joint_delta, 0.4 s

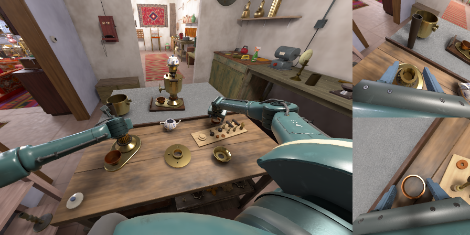R joints 69 56 -91 54 61 -53 -109, 566 -592 30, 30 -42 -86, -84 -54 -3, 79. L joints 79 14 -95 85 27 -75 -91, 620 22 150, 79 6 -61, 8 -100 1, 63. Torso joints 400. Base. Head -27 38. Camera 104 -37 551, 70 -36 -62, -45 -89 0

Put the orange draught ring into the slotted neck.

R496486496480505490491445 L500499500499500500500500 B500500500 E500500
